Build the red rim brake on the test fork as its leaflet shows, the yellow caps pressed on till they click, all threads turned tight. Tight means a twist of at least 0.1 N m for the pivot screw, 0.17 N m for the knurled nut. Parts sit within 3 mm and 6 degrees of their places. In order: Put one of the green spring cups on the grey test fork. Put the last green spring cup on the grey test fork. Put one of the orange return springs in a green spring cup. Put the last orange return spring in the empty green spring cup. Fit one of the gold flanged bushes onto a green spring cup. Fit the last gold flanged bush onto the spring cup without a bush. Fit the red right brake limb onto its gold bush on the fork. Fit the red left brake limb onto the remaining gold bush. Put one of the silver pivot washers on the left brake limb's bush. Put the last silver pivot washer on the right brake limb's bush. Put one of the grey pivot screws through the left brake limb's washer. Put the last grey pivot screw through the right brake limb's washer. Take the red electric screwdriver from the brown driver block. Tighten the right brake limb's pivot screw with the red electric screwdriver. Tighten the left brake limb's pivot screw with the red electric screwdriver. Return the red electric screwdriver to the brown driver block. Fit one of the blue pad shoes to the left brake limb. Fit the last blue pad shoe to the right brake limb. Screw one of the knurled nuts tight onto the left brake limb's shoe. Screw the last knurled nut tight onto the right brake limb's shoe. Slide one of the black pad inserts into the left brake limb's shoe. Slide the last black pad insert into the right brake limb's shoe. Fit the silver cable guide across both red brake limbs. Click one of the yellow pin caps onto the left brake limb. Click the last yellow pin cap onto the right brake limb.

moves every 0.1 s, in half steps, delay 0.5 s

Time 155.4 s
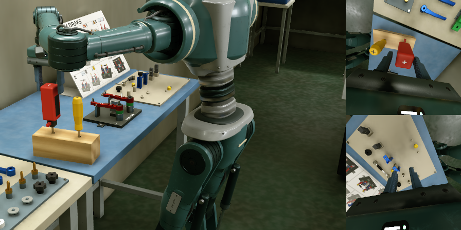C523 R487648758500600500561500421032e559576767 L418625605500600500403500526056e445576535

R484506498500598500500e482502499 L544496497499514498500e512494488
R484506498500598500500e482502499 L538504497500512500500e511504489
R483506496500596500500e482504499 L523512499
R484506498500596500500e487502499 L511518500
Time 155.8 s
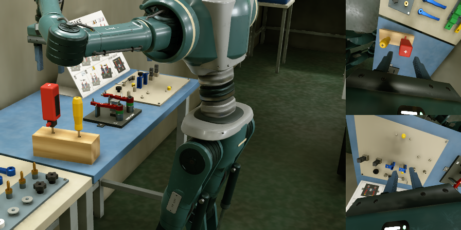C523 R484650757500600501493501400032e555576767 L420613605499600500404499528056e445575535

R484506498500598500500e484498498 L504514500
R484506498500596500500
R486512497500590500500
R487522499500582500500 L500498500500502500500
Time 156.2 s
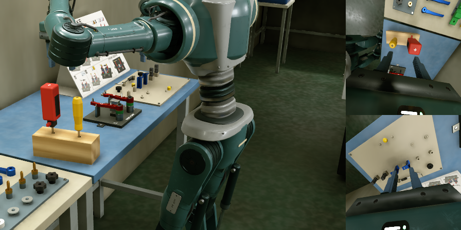C523 R481651757500600501435501424032e552576767 L428612604499600500407500536056e447575533

R489542500500564500500 L500500500
R493554499500544500500
R497550497500522500500
R498534501
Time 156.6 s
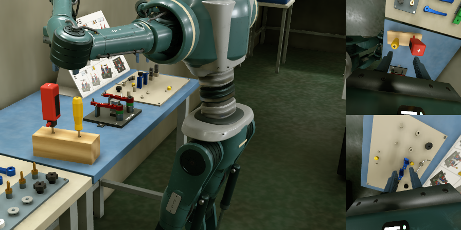C523 R477652756500600500400500494032e548577766 L430614604500600500407500536056e448576533

R500520500
R500510500500500500500
R500504500
hold
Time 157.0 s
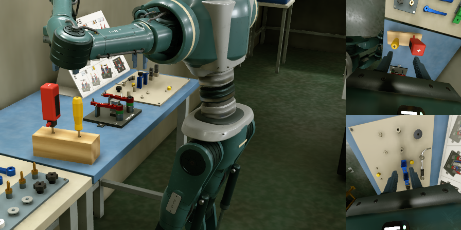C523 R475660756501600500406501534032e545580766 L430614604500600500407500537056e448576533

hold
hold
hold
R500510500
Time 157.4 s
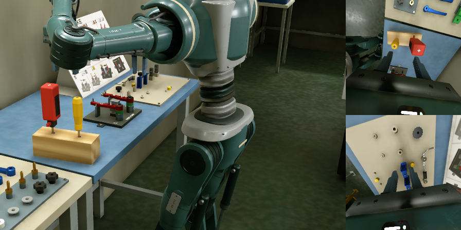C523 R475665756501600500407501537032e543583766 L430614604500600500407500537056e448576533

R500520500
R502524499
R500518500
R500510500
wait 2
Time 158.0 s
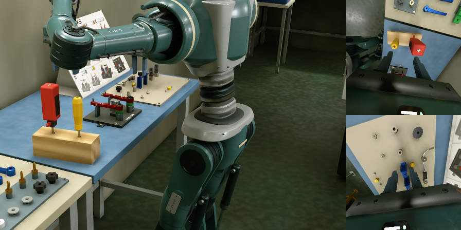C523 R475666756501600500407500537032e543583766 L430614604500600500407500537056e448576533

R500500500501500502469
hold
hold
hold
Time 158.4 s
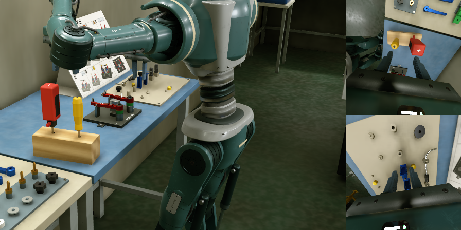C523 R475670756501600500407501537032e543585765 L430614604500600500407500537056e448576533

hold
hold
R500476500
R500450500
